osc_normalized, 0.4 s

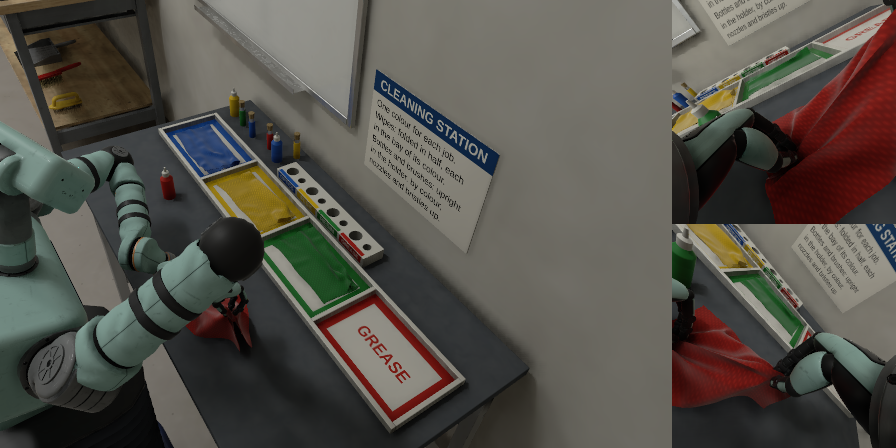R 401 -92 109, 0 1 -100, 100 -1 0, 2, tips 12 31 104, 17 43 106, 3 49 105. L 397 49 12, 5 -34 -94, -99 -13 0, 0, tips 13 -33 104, 18 -44 105, 3 -46 105. Base. Camera 104 -780 1066, 47 56 -68, 80 -59 7

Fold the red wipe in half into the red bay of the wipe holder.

[0.000, 0.000, 0.000, 0.000, 0.000, 0.000, 1.00, 0.000, 0.000, 0.000, 0.000, 0.000, 0.000, 0.000, 0.000, 0.000, 0.005, 0.029, 0.122, 0.000, 0.000, 0.000, 1.00, 0.000, 0.000, 0.000, 0.001, -0.006, 0.005, 0.000, 0.004, -0.006, 0.000, 0.000, 0.000]
